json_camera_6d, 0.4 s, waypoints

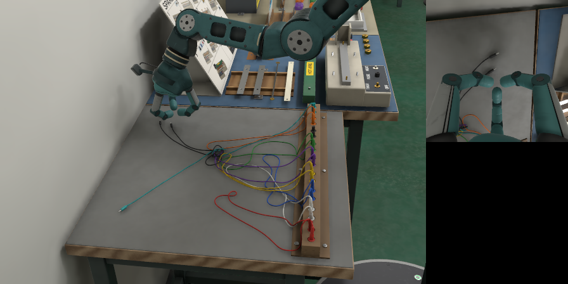R -96 -72 1311, 1 69 72, 74 -49 47, 14, tips 0 -15 136, 13 8 137, -13 7 136. Base. Camera 677, -6 -84 -54
{"arm": {"position": [-0.096, -0.072, 1.311], "rotation": [-0.677, -0.528, 0.513, 0.736, -0.491, 0.466], "gripper": 0.014, "thumb": [0.000, -0.015, 0.136], "index": [0.013, 0.008, 0.137], "middle": [-0.013, 0.007, 0.136]}, "base": [0.000, 0.000, 0.000]}

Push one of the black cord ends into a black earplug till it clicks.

{"arm": {"position": [-0.105, -0.052, 1.325], "rotation": [-0.603, -0.567, 0.561, 0.797, -0.455, 0.397], "gripper": 0.014, "thumb": [0.000, -0.015, 0.136], "index": [0.013, 0.008, 0.137], "middle": [-0.013, 0.008, 0.137]}, "base": [0.000, 0.000, 0.000]}
